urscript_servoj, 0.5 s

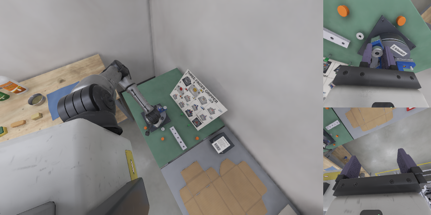R joints 13 122 6 122 127 -89 30, 318 -408 697, 0 0 -100, 0 -100 0, 94. L joints 11 60 -73 122 28 -67 -75, 207 282 119, 0 0 -100, -58 81 0, 27. Torso joints 652. Base. Head 70 66. Camera 180 56 918, 14 38 -91, 94 -34 0
servoj([0.2308, 2.1349, 0.1055, 2.1345, 2.2245, -1.5580, 0.5226]) # right
rq_move(0) # right
servoj([0.1944, 1.0543, -1.2737, 2.1238, 0.4918, -1.1693, -1.3163]) # left
rq_move(182) # left
set_torso([0.652])
set_base([0.000, 0.000, 0.0000])
set_head([1.2216, 1.1512])

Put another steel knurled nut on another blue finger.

servoj([0.2316, 2.1347, 0.1054, 2.1334, 2.2247, -1.5590, 0.5218]) # right
servoj([0.3994, 1.0701, -1.5281, 2.1181, 0.4915, -1.1096, -2.2770]) # left
rq_move(219) # left
set_base([0.000, 0.000, 0.0001])
